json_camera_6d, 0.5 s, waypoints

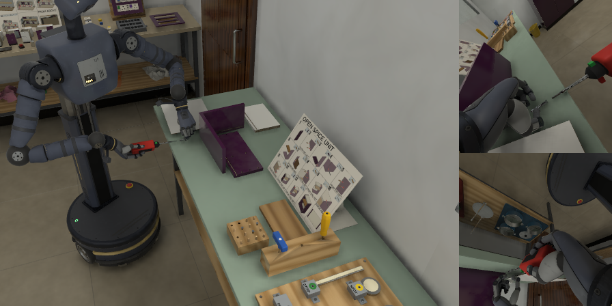R -410 -16 1951, 93 -17 33, -18 59 79, 27, tips 15 26 124, 23 62 124, 1 74 126, -13 72 121, -28 66 109. L -218 -75 2023, 0 78 63, -40 -58 71, 8, tips 17 -31 106, 18 -63 107, 7 -43 74, -10 -40 66, -21 -39 60. Base. Camera 2086, 1 -78 -63
{"right": {"position": [-0.410, -0.016, 1.951], "rotation": [0.328, 0.792, -0.515, -0.175, 0.586, 0.791], "gripper": 0.027, "thumb": [0.015, 0.026, 0.124], "index": [0.023, 0.062, 0.124], "middle": [0.001, 0.074, 0.126], "ring": [-0.013, 0.072, 0.121], "little": [-0.028, 0.066, 0.109]}, "left": {"position": [-0.218, -0.075, 2.023], "rotation": [-0.918, 0.247, -0.311, -0.397, -0.578, 0.713], "gripper": 0.008, "thumb": [0.017, -0.031, 0.106], "index": [0.018, -0.063, 0.107], "middle": [0.007, -0.043, 0.074], "ring": [-0.010, -0.040, 0.066], "little": [-0.021, -0.039, 0.060]}, "base": [0.000, 0.000, 0.000]}

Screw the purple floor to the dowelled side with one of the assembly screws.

{"right": {"position": [-0.411, -0.017, 1.951], "rotation": [0.328, 0.793, -0.514, -0.174, 0.585, 0.792], "gripper": 0.012, "thumb": [0.019, 0.070, 0.102], "index": [0.020, 0.045, 0.117], "middle": [0.005, 0.049, 0.115], "ring": [-0.011, 0.062, 0.118], "little": [-0.027, 0.065, 0.109]}, "left": {"position": [-0.218, -0.059, 2.035], "rotation": [-0.918, 0.247, -0.311, -0.397, -0.578, 0.713], "gripper": 0.008, "thumb": [0.017, -0.031, 0.106], "index": [0.018, -0.063, 0.107], "middle": [0.007, -0.043, 0.074], "ring": [-0.010, -0.040, 0.066], "little": [-0.021, -0.039, 0.060]}, "base": [0.000, 0.000, 0.000]}
